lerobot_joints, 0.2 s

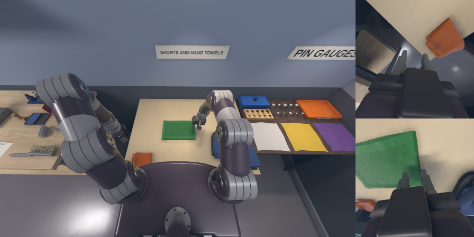R joints -2 57 29 71 22 24 -19, 492 -140 861, 0 16 -99, 0 -99 -16, 35. L joints 31 25 27 114 1 14 -86, 335 350 993, 1 0 -100, -82 -58 -1, 41. Torso joints 831. Base. Head 0 56. Camera 14 1 1695, 56 0 -83, 0 -100 0
{"right_j1.pos": -1.7, "right_j2.pos": 56.9, "right_j3.pos": 29.0, "right_j4.pos": 71.2, "right_j5.pos": 22.4, "right_j6.pos": 24.4, "right_j7.pos": -19.0, "right_grip.pos": 37, "left_j1.pos": 30.6, "left_j2.pos": 24.7, "left_j3.pos": 26.9, "left_j4.pos": 113.6, "left_j5.pos": 0.9, "left_j6.pos": 14.3, "left_j7.pos": -86.3, "left_grip.pos": 43, "t1.pos": 831.4, "forward.pos": 0.0, "left.pos": 0.0, "turn_left.pos": 0.0, "pan.pos": 0.1, "tilt.pos": 56.1}

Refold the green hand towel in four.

{"right_j1.pos": -1.9, "right_j2.pos": 60.7, "right_j3.pos": 28.6, "right_j4.pos": 68.1, "right_j5.pos": 22.9, "right_j6.pos": 23.8, "right_j7.pos": -19.3, "right_grip.pos": 37, "left_j1.pos": 30.6, "left_j2.pos": 24.7, "left_j3.pos": 26.9, "left_j4.pos": 113.6, "left_j5.pos": 0.9, "left_j6.pos": 14.3, "left_j7.pos": -86.3, "left_grip.pos": 43, "t1.pos": 831.5, "forward.pos": 0.2, "left.pos": 0.0, "turn_left.pos": 0.0, "pan.pos": 0.1, "tilt.pos": 56.1}
